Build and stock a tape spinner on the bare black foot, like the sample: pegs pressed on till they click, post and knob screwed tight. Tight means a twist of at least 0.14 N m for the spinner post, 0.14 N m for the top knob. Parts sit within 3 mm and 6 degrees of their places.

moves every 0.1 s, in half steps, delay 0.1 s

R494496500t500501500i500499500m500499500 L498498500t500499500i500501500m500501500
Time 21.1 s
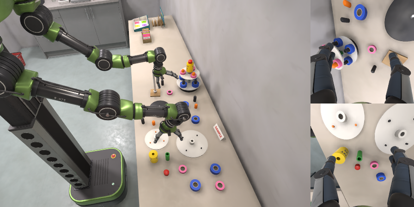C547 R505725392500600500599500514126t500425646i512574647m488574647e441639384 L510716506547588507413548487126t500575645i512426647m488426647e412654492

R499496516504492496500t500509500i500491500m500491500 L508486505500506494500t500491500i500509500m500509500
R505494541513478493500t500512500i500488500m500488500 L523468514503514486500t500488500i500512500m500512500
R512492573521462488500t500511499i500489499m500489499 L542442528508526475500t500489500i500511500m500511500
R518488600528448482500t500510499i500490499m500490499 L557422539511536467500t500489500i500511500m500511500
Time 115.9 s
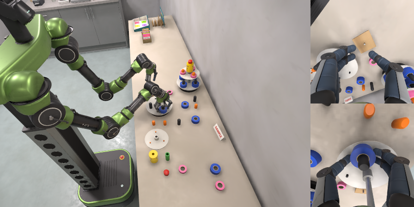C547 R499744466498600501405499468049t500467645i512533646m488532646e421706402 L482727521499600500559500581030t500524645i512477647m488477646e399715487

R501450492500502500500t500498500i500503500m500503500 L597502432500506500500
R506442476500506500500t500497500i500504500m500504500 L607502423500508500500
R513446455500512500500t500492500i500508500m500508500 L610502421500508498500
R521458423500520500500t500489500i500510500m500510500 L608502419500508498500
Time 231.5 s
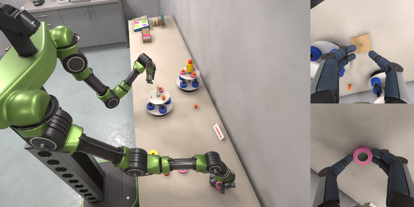C547 R570755338500600499404500529045t500469645i512531646m488531646e466693344 L479726525500600500535500594029t500524645i512477647m488477647e410715469

Rt500506499i500495499m500495499
Rt500510498i500492499m500492499
Rt500511497i500492498m500491498
hold
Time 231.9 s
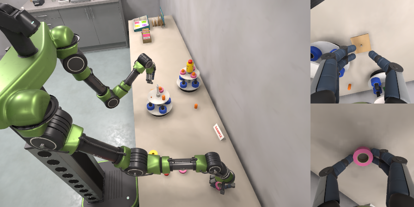C547 R570755338500600500404500529038t500473645i512528646m488528646e466693344 L479726525500600500535500594029t500524645i512477647m488477647e410715469

Ri500492499m500491499
Rt500509498
hold
R498496500i500492498
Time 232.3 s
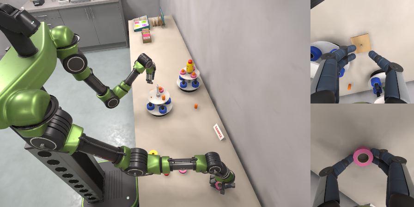C547 R570755338500600500404500529038t500473644i512528646m488528647e466693344 L479726525500600500535500594029t500524645i512477647m488477647e410715469

R496474502
R493448508500498500500
R480432529500496500500
R464430552500492500500
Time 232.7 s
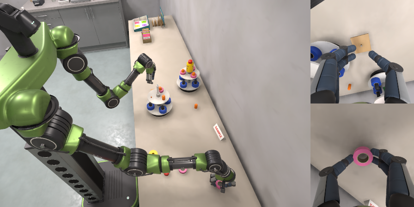C547 R569750338500600499404500529038t500473645i512527646m488528647e466693344 L480726525500600500535500594029t500524645i512477647m488477647e410715469

R449440579500490500500
R442450594500488500500
R437460604500486502500
R435462606500486502500
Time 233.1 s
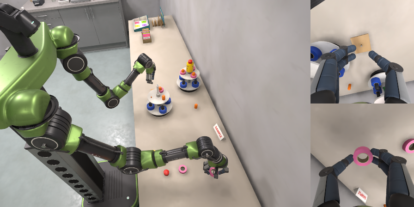C547 R561740353501600499403501523038t500473645i512527646m488528647e459699349 L479726525500600500535500594029t500524645i512477647m488477647e410715469

R435464604502486502500
R433464604502486500500
R435464604502486500500
R435462606500486500500
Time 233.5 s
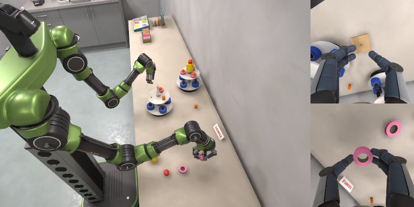C547 R549733372501600500401501514037t500473645i512527646m488528647e452703355 L479726525500600500535500594029t500524645i512477647m488477647e410715469

R435462604500486502500
R435464604500486502500
R435464604500486502500
R435464604502486500500
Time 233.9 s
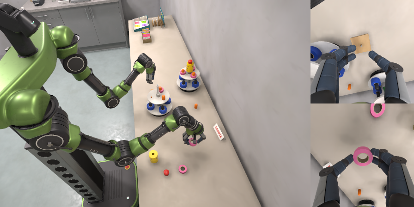C547 R538727391500600499400500505037t500473645i512527646m488528647e447705362 L479726525500600500535500594029t500524645i512477647m488477647e410715469

R435462604502486500500
R435462604500486500500
R435462604500486502500
R435464604500486502500
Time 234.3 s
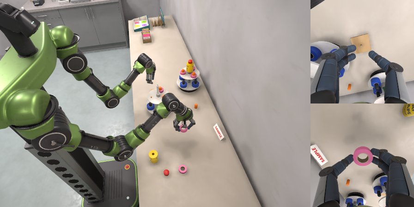C547 R527720410501600499400501496037t500473645i512527646m488528647e443705369 L479726525500600500535500594029t500524645i512477647m488477647e410715469

R435462604502486500500
R433462604502486500500
R433462602502486500500
R435462602500484500500
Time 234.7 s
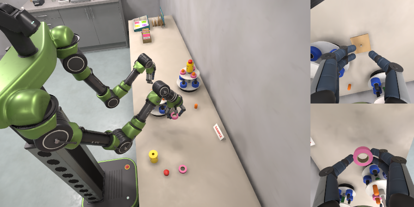C547 R515714429501600500401500488037t500473645i512527646m488528647e441703378 L479727525500600500535500594029t500524645i512477647m488477647e410715469

R435464604500484502500
R435462604500486500500
R435462602500486500500
R435464600502486500500
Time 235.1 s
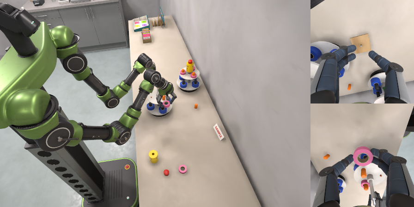C547 R504707448500600499402500479037t500473645i512527646m488528647e439699388 L479727525500600500535500594029t500524645i512477647m488477647e410715469

R440470592502488500500
R448482581502488500500
R462496556
R476508534502494500500
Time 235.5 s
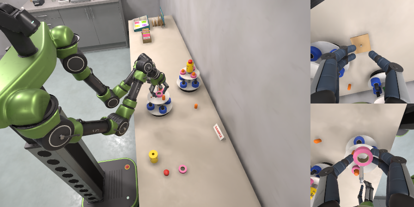C547 R494703465501600499404500471037t500473645i512527646m488528647e437694398 L479726525500600500535500594029t500524645i512477647m488477647e410715469

R489512513
hold
hold
hold
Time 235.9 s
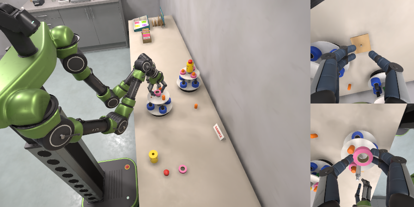C547 R492705468500600500405500469037t500473645i512527646m488528647e435693400 L479726525500600500535500594029t500524645i512477647m488477647e410715469

hold
R520508505500500502500
R541516513500498504500
R553524518500498506500
R547526515
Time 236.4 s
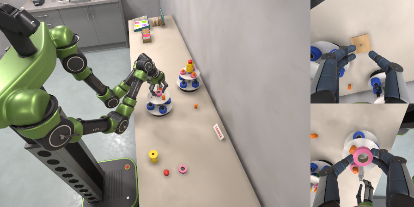C547 R495706469499600500405499469037t500473645i512527646m488528647e437692400 L479726525500600500535500594029t500524645i512477647m488477647e410715469

R530532508
R510536503502500500500t500508498m500491497
R500544498
R496550498
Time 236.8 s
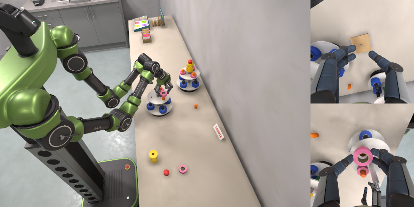C547 R502712472497600500405497468037t500473645i512527646m488527647e440689401 L480727525500600500535500594029t500524645i512477647m488477647e410715469

R498546498
R498538498
R498524496
hold
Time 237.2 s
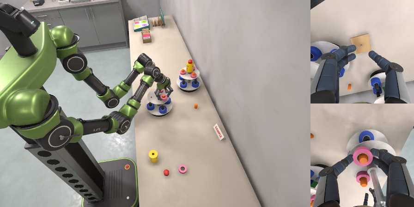C547 R501720472497600500405497468037t500472645i512527646m488527646e439692399 L479726525500600500535500594029t500524645i512477647m488477647e410715469

R498500498
hold
hold
Rt500505499i500496499m500496499 L521492485500502500500
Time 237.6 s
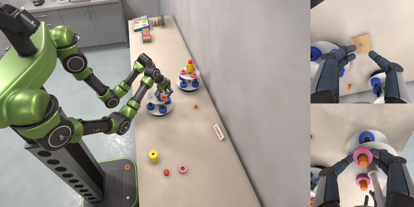C547 R501722472497600500405497468037t500472645i512527646m488527646e439692399 L479726525500600500535500594029t500524645i512477647m488477647e410715469

R498492498t500501500i500499500m500499500 L546484469500506500500
R498476496t500499500i500502500m500501500 L577474451500510500500
R503458490500502500500t500497500i500503500m500503500 L596470440500512500500
R508458472500504500500t500496500i500504500m500504500 L607466435500514500500
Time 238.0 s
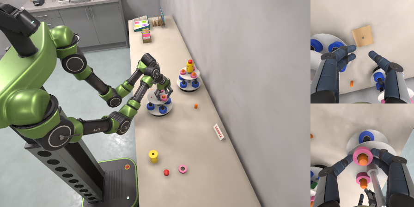C547 R501720472497600500405497468041t500471645i512528646m488528646e439692399 L489724520500600500539500592029t500524645i512477647m488477647e415714469

R517470451500508500500t500492500i500508500m500508500 L609466433500514500500
R527486422500514500500t500490500i500510500m500510500 L611468431500514498500
R535496402500518498500t500496500i500504500m500504500 L611474429500514498500
R540502386498520498500 L611488429500516498500
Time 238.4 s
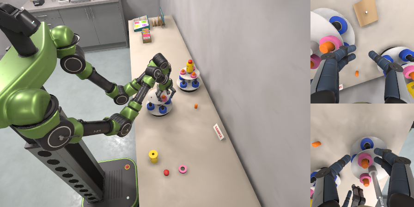C547 R505715462497600501403498474058t500462645i512537646m488537646e440693396 L509719508500600500547500588029t500524645i512477647m488477647e429708469

R542504383498520498500 L611502431500516500500
R542504383498522500500 L609518433500514500500
R542504383500522500500 L609532435500514498500
R542502383500522500500 L607542435500514498500
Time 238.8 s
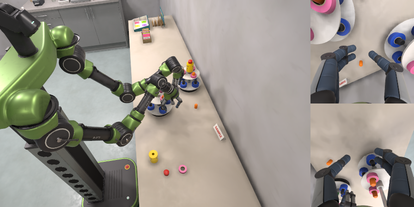C547 R513716442498600500401498487057t500463645i512536646m488537646e442699386 L529720496499600500555500584029t500524645i512477647m488477647e441701466

R542504381498520498500 L605546435500514498500
R542504383498520498500 L603548435500514498500
R544504383498520498500 L598554438500512498500
R542506383498522500500 L582562447500512498500
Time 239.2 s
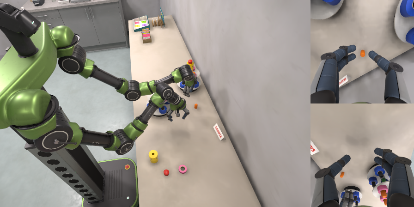C547 R521717421499600501400499500057t500463645i512536646m488537646e443703377 L548728484499600500562500578029t500524645i512477647m488477647e452692462

R542512387498522500500 L563566460500510496500
R532528406500520498500 L536558476
R525540428500516498500 L517546489500504498500
R513544457 L502526498
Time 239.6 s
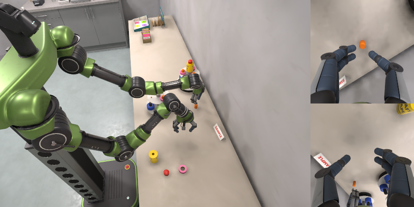C547 R528720402499600501401499513057t500463645i512536646m488537646e444705369 L559740478500600501566500575029t500524645i512477647m488477647e461683459

R505536480498506500500
R500522494
R498508500
R498502500
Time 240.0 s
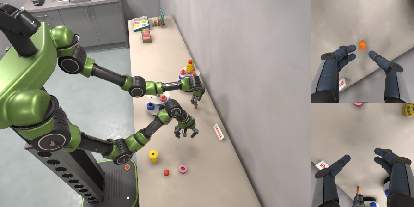C547 R530726398499600500401499517057t500463645i512536646m488536646e443707366 L560742478500600501567500575029t500524645i512477647m488477647e461682459

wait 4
L496498500
hold
hold
hold
L496516502
L496534504498500498500
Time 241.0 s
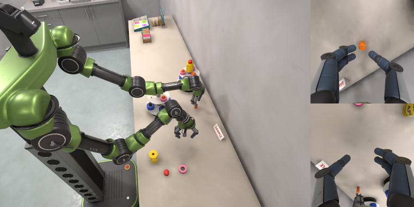C547 R530727398499600500401499517057t500463645i512536646m488536646e442707366 L560742478500600501567500575029t500524645i512477647m488477647e461683459

L496548506
L496550504t500496500i500504500m500504500
L498542502t500492500i500507500m500507500
L496530498t500490497i500508498m500508498
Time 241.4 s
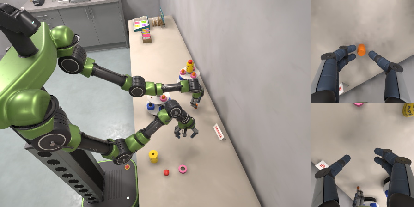C547 R530727398499600500401499517057t500463645i512536646m488536646e442707366 L559750479500600500567500575028t500523645i512478647m488478647e461682459

L496516498t500498500i500503500m500502500
Lt500497500i500504500m500504500
Lt500491497i500508498m500508498
Lt500475488i500519492m500519492
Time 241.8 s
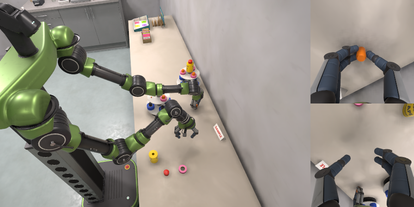C547 R530727398499600500401499517057t500463645i512536646m488536646e442707366 L559754479500600500567500575016t500517645i512484646m488483646e462681459

Lt500465477i500528485m500528485
Lt500467478i500528485m500528485
Lt500468479i500530484m500530484
Lt500469480
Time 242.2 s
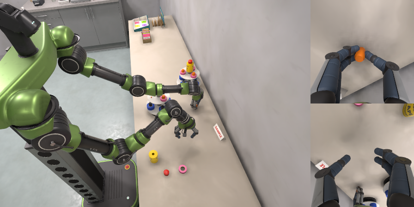C547 R530727398499600500401499517057t500463645i512536646m488536646e442707366 L559754479500600500567500575010t500512642i512485646m488485646e462681459

hold
L498492500
L496476500
L496456500500498500500
L496446500500494500500
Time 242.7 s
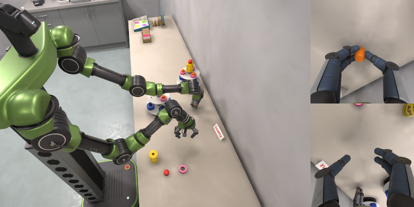C547 R530727398499600500401499517057t500463645i512536646m488536646e442707366 L560752479500600500567500575009t500512642i512485646m488485646e462682459

L496448500498488498500
L498462498496480498500
L496478500496474498500
L498490500496472498500
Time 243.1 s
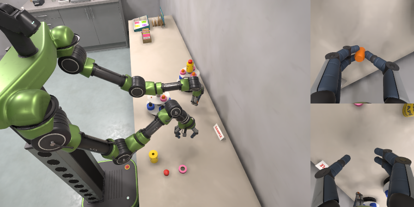C547 R530726398499600500401499517057t500463645i512536646m488536646e442707366 L559744479502600498560500580009t500512642i512485646m488485646e461683459

L496498500496474500500
L498498498496480500500
L496496500498486500500t500470481m500531483
L496496500
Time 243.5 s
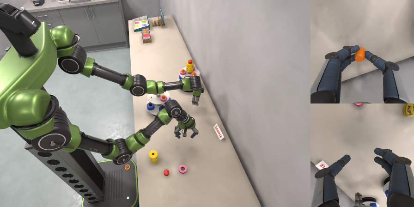C547 R530727398499600500401499517057t500463645i512536646m488536646e442707366 L560744479503600496547502588009t500512642i512485646m488485646e463680459

hold
hold
hold
R498492500e502492500 L498490498e504486500
R498478500e502480500 L498478500e504474500
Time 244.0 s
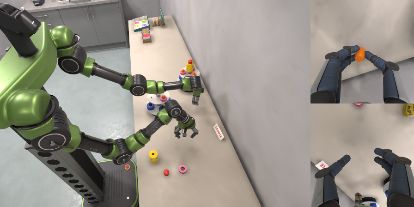C547 R530726398499600500401499517057t500463645i512536646m488536646e442707366 L559744479503600496545502589009t500512642i512485646m488485646e463680459

R498462500e502464500 L498462500e504460500
R496448498e504454500 L496448500e502452500
R496442498e506448502 L496440498e502448500
R498444498e504448502 L496444498t500470482i500531483e504446500
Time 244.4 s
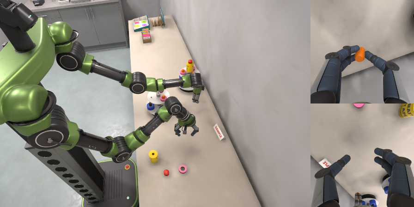C547 R530720398499600500401500517057t500463645i512536646m488536646e443702366 L560737479503600496545502589009t500512642i512485646m488485646e463675459

R498446500e504448502 L496446498e504446500
R498452500e502450500 L498450500e504446500
R498452500e502450500 L498450500e504446500
R498452500e502450500 L496452500e504446500
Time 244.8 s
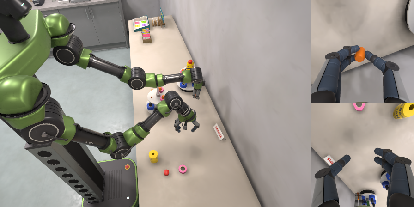C547 R530710398499600500401500517057t500463645i512536646m488536646e443693366 L559727479503600496546502589009t500512643i512486646m488485646e463667459

R498452498e502450500 L496450500e504446500
R498452498e502450500 L496452500e504446500
R498452498e502452500 L498452500e504446500
R498454500e502452500 L498454498e504446500
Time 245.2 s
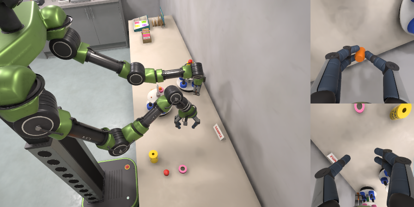C547 R530702398499600500401499517057t500463645i512536646m488536646e443685366 L559719479503600496545502589009t500512643i512486646m488485646e463658459

R498454500e502452500 L496452498e504446500
R498458500e500452500 L496456498e504444500
R498468498e498456498 L496466500e506448500
hold
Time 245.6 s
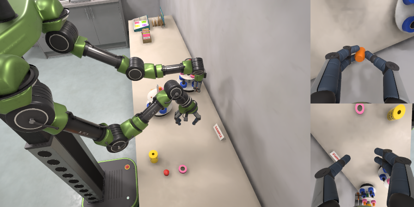C547 R530694398499600500401499517057t500463645i512536646m488536646e443676366 L559711479503600496545502589009t500512643i512486646m488485646e463650459

hold
hold
R498496500
hold
